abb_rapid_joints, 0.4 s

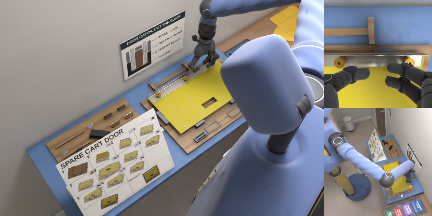R joints 90 75 -119 96 -61 -3 -142, 599 -671 60, -1 0 -100, -31 -95 0, 31, tips 0 -27 159, 15 26 160, -15 26 160. Torso joints 910. Base. Camera 17 407 1402, 36 -46 -81, -79 -62 1
MoveAbsJ [89.8,75.3,-119.4,95.8,-60.9,-2.9,-142.5], vmax, fine, tool0;
g_MoveTo 30.9;
Set_thumb [0.0,-27.5,158.6];
Set_index [15.2,26.2,160.3];
Set_middle [-15.2,25.7,159.7];
Set_torso [910.4];
Set_base [0.0,0.0,0.0];

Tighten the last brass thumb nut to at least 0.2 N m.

MoveAbsJ [91.5,78.0,-121.9,91.2,-60.2,-0.9,-153.2], vmax, fine, tool0;
g_MoveTo 31.0;
Set_thumb [0.0,-28.1,158.7];
Set_index [15.2,26.7,159.6];
Set_middle [-15.2,25.9,159.8];
Set_torso [906.6];
